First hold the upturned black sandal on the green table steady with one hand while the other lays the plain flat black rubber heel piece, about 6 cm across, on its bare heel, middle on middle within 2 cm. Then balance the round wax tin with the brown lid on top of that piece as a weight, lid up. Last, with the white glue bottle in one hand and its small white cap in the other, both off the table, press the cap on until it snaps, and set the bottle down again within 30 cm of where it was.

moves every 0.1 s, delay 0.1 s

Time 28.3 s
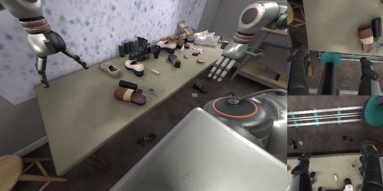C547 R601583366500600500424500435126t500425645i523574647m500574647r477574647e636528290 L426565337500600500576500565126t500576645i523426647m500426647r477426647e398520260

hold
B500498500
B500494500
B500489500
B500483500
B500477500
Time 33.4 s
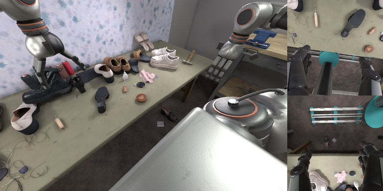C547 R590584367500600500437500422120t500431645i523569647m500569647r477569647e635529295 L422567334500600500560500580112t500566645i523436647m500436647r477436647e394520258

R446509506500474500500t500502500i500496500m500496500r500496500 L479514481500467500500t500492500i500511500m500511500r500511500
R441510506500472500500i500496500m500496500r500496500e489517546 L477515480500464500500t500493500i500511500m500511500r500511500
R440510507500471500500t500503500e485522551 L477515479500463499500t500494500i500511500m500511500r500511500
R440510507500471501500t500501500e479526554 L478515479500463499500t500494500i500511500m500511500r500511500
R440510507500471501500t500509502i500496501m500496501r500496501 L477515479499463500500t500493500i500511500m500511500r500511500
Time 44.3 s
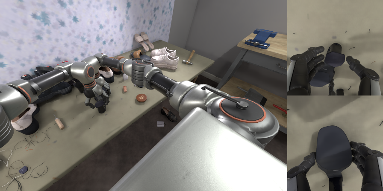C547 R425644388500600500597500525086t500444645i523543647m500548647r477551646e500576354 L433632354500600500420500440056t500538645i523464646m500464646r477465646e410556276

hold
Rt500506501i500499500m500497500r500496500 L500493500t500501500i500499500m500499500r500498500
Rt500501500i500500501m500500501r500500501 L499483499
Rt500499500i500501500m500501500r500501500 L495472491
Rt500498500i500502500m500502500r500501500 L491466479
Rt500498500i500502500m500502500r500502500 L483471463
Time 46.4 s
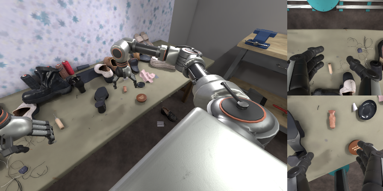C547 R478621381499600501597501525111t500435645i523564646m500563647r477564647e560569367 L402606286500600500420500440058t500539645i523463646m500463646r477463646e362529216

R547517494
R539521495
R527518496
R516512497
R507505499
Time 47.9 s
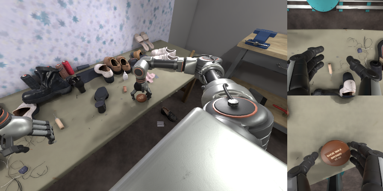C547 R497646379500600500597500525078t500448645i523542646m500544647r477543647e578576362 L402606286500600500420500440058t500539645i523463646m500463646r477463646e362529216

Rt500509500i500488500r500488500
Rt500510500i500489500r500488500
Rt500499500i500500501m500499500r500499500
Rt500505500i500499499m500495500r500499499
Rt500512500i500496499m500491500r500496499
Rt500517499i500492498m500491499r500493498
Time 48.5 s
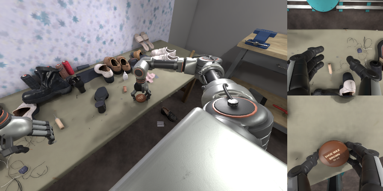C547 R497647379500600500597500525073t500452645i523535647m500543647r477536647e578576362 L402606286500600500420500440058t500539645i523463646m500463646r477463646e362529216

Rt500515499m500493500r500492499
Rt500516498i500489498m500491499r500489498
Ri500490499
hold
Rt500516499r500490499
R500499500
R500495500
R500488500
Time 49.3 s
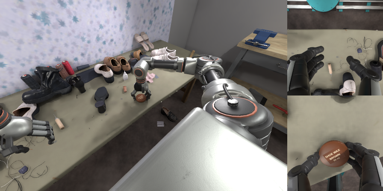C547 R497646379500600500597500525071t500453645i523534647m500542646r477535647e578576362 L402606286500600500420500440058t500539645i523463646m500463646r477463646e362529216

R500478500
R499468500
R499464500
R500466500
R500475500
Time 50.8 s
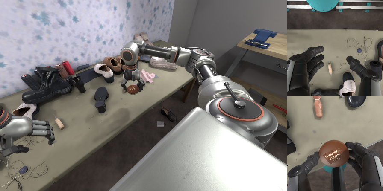C547 R476620372501600496597500525071t500453645i523534647m500541646r477535647e561571367 L402606286500600500420500440058t500539645i523463646m500463646r477463646e363529216

R442497480498500499500e441500504
R442498480498500500500
R442501480498500500500
R443506480498500500500
R449515482
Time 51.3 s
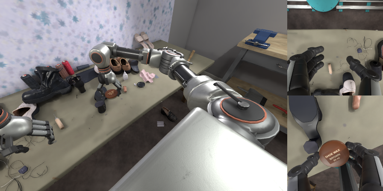C547 R447621362503600492597499525071t500453645i523534647m500541646r477535647e528572366 L402606286500600500420500440058t500539645i523463646m500463646r477463646e363528216

R457521485
R470520490
R482515495
R492511498
R498508499
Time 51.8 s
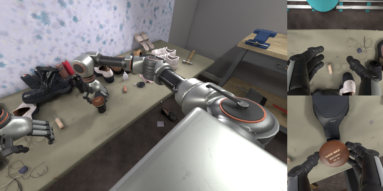C547 R432630357503600492597499525071t500453645i523534647m500541646r477535647e513575361 L402606286500600500420500440058t500539645i523463646m500463646r477463646e363528216

hold
R501501500
hold
hold
Rt500513499i500493499m500494500r500493499 L498500504499496499500t500498500i500502500m500502500r500502500
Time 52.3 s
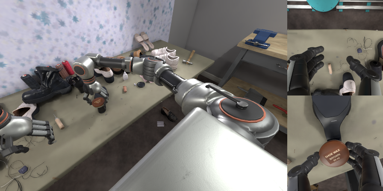C547 R432631357502600492597500525071t500453645i523534647m500541646r477535647e514576361 L402606286500600500420500440058t500539645i523463646m500463646r477463646e362529216

Rt500504500i500498500m500498500r500498500 L495501509497491498500t500496500
Rt500499500i500501500m500501500r500501500 L490502517494484495500t500498500
Rt500499500i500501500m500501500r500501500 L486503525493477492500t500497500
Rt500498500i500502500m500502500r500502500 L482504530492472489500t500499500
Rt500498500i500503500m500503500r500503500 L480504533493469488500t500499500
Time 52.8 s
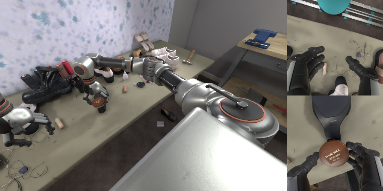C547 R432631357502600492597500525074t500451645i523536647m500543646r477536647e514576361 L397607297515598491446500416053t500536645i523465646m500465646r477465646e364534224

R500495500t500495500i500508500m500506500r500508500 L480505533494467487500t500501500
R500487500t500489500i500517500m500511500r500517500 L481505532496467486500
R501476502t500488500i500521500m500515500r500520500 L481505532498467485500
R503468505500499500500t500488500i500517500r500516500 L480505531500467485500
R507468511501489500500t500493500 L481505531503467485500e499508501
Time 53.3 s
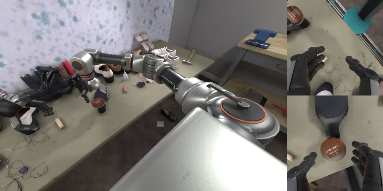C547 R433619358502600493596500528103t500438645i523558647m500559647r477558647e514571362 L386609317547588505512499401054t500537645i523465646m500465646r477465646e365547231

R512473517503479499500t500499500 L482505531505467486500e501488500
R515479522504473499500 L482504531506467486500e501484498
R516485524504470500500 L481504531508467487500e500486495
R516490523504472500500 L480505530510466488500e497491492
R514492520503476500500 L481506529511466489500e493502487
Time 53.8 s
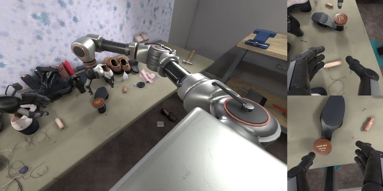C547 R441610370504600502570496572103t500439645i523560647m500560647r477559647e520563365 L375611335552571548568500427054t500537645i523465646m500465646r477465646e365541231

R510494514502483501500 L483506527511469491500e491511483
R506496509502490501500 L487505523510472493500e491515484
R503498504501495500500 L491504516508480496500e493514487
L495502510506488498500
L498500505503493499500
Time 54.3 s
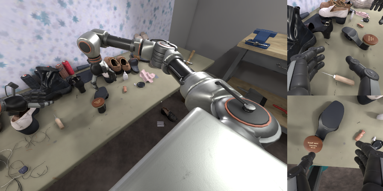C547 R444609374503600504559495581103t500439645i523560647m500560647r477559647e524562366 L370613345536558573590500456054t500537645i523465646m500465646r477465646e362548225

hold
hold
hold
Rr500501500
Rt500498500i500507499m500502500r500508499
Rt500493501i500522495m500507501r500519496
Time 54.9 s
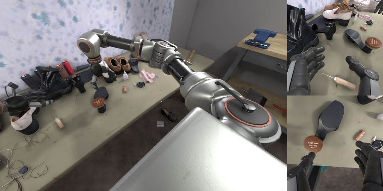C547 R444609374503600504559495581105t500438645i523563647m500561647r477563647e524562366 L370613346534558574591500458054t500537645i523465646m500465646r477465646e362548225

Rt500489501i500529491m500511501r500532489
Rt500489500i500532486m500511500r500532486
Ri500524486r500523488
Rt500495499m500503499
Ri500507494r500506495
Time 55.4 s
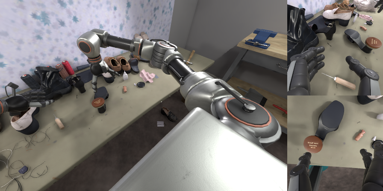C547 R444609374503600504559495581126t500426645i523600632m500573647r477600632e524562366 L370613346534558574591500458054t500537645i523465646m500465646r477465646e362548225

Rm500501500
hold
Rr500503497 B500494498
B500483494
R501501502 L501500501 B500471490
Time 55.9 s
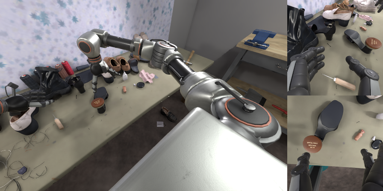C547 R444608374503600504559495581126t500424645i523603629m500574647r477600631e525562367 L370613346535557574591499458054t500537645i523465646m500465646r477465646e363548226

B500460487
B501451484
B502444482
B502440480
B503437479
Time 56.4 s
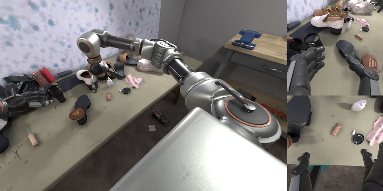C547 R444609374503600504559495581126t500424645i523603629m500574647r477600631e520562364 L370613346534558574591500458054t500537645i523465646m500465646r477465646e359548221

B505437479
B506439480
B506444481
B506451483
L499500499501500500500 B505459486
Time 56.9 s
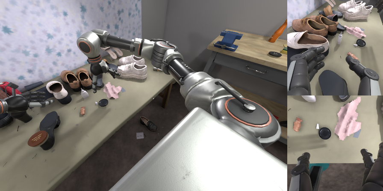C547 R443609374503600504559495581126t500424645i523603629m500574647r477600631e524562366 L369613345534558574591500458054t500537645i523465646m500465646r477465646e361548224

L499500499 B504469490
B504481494
B502492497
hold
hold
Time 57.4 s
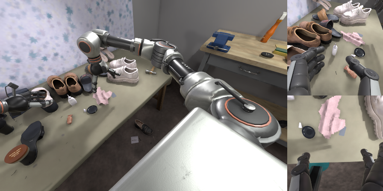C547 R444609374503600504559495581126t500424645i523603629m500574647r477600631e524562366 L370613346534557574591500458054t500537645i523465646m500465646r477465646e362548224

L500499499
hold
hold
hold
hold
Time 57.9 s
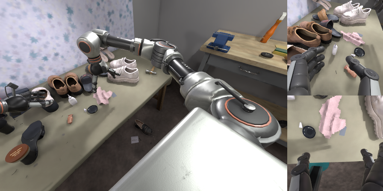C547 R444609374503600504559495581126t500424645i523603629m500574647r477600631e524562366 L369613346534557574591500458054t500537645i523465646m500465646r477465646e362548224

hold
hold
Rt500505500m500495500r500502498 L501506503t500496500i500504500m500504500r500504500
Rt500511500m500489500 L503513506i500502500m500502500r500501500
Rt500512500m500489500 L507524512t500498500r500501500
Rt500510500m500489500 L510535517t500498500i500501500m500501500r500501500
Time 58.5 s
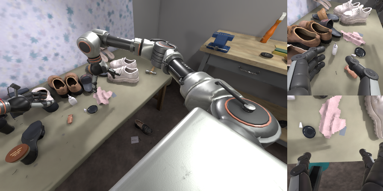C547 R444609374503600504559495581117t500431645i523603629m500566647r477600632e524562366 L370617348534557574591500458049t500534645i523467647m500467647r477467646e363553228

Rt500508500m500489500r500503497 L511540520500499500500t500495499i500503500m500503500r500503500
Rt500507500m500489500 L511538521t500499500i500501500m500501500r500500501
Rt500506500m500489500 L510530520t500496499i500502500m500502500r500501500
Rt500506499m500489499 L508523519t500501500i500501500m500499500r500501500
Rt500507499m500489495 L508519520
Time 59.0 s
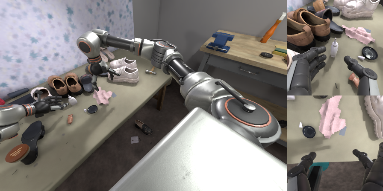C547 R443609374503600504559495581090t500442646i523603629m500550647r477599632e524562366 L376636359534557575591500459044t500532644i523469647m500470647r477468647e370568240

Rt500508499m500488490 L509516520
Rt500509500m500487485 L507511517
Rt500509498m500489488 L506508512
Rt500509495m500489493 L503504506
Rt500509492m500490498
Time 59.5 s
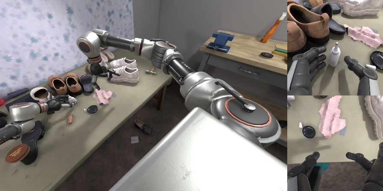C547 R444609374503600504559495581060t500453644i523603629m500531632r477599632e524562366 L380642367534557574591500458046t500533645i523469647m500469647r477469646e377575248

Rt500509488m500489499
Rt500512488m500495500
Rt500510491m500495500
Rt500508495
Rt500506499
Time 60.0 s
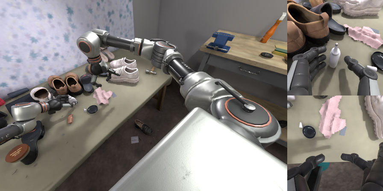C547 R444609374503600504559495581033t500469629i523603629m500520631r477599632e524562366 L380643367534557575591500459046t500533645i523469647m500469647r477469646e377575248

Rt500506501
Rt500507501
hold
Rt500505500
Rt500500499i500499501m500497499 Lt500497500i500504500m500504500r500504500
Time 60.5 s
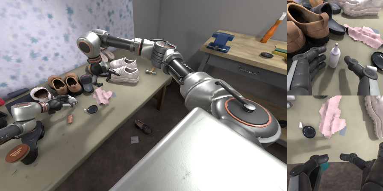C547 R444609374503600504559495581023t500478629i523603629m500518631r477599632e524562366 L380642367534557575591500459046t500533645i523469647m500469647r477469646e377575248

Rt500499500i500500501m500499500 Lt500496500i500505500m500505500r500505500
Rt500500499m500499499 Lt500496500i500505500m500505500
Rt500502500m500501500 Lt500496500i500505500m500505500r500505500
Rt500503500 Lt500496500i500505500m500505500r500505500
Ri500501499 Lt500496500i500505500m500505500r500505500
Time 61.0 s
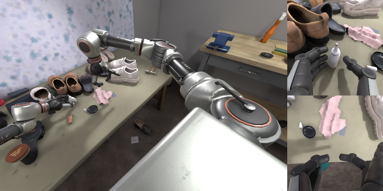C547 R444609374503600504559495581021t500478629i523601630m500517630r477599632e524562366 L380642367534557575591500459036t500528645i523475647m500475647r477475646e377575248

Lt500496500i500505500m500505500r500505500
Lt500496500i500505500m500505500r500505500
Lt500496500i500505500m500505500r500505500
Lt500496500i500505500m500505500r500505500
Lt500496500i500505500m500505500r500505500
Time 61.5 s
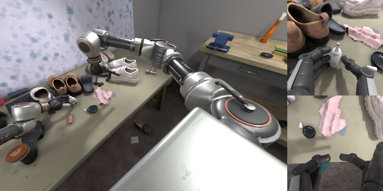C547 R444609374503600504559495581019t500480629i523601631m500518630r477599632e524562366 L380642367534557575591500459022t500523644i523483647m500483647r477482647e377575248

Lt500496500i500505500m500505500r500505500
Lt500501500i500505500m500502500r500500499
Lt500498500i500501500r500501500
Lt500488496i500504498m500506498r500506498
Lt500479491i500508496m500510496r500511496
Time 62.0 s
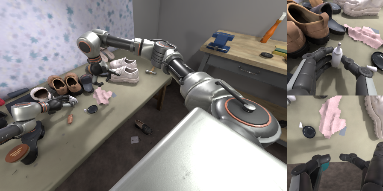C547 R444609374503600504559495581019t500480629i523601631m500518630r477599632e524562366 L380642367534557575591500459019t500522645i523487647m500485647r477484647e377575248

Lt500475489i500511495m500513495r500513495
Li500511495m500513494
Li500512495m500514494r500513495
hold
hold
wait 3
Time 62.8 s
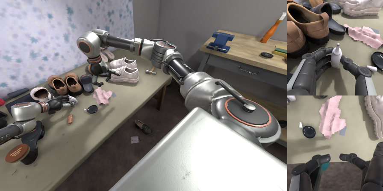C547 R444609374503600504559495581019t500480629i523601631m500518630r477599632e524562366 L380642367534557575591500459016t500519644i523488646m500486646r477486646e377575248

L500498500
L500492500
L500483499
L501470496
L503460489
L506460474500499498500e476461471
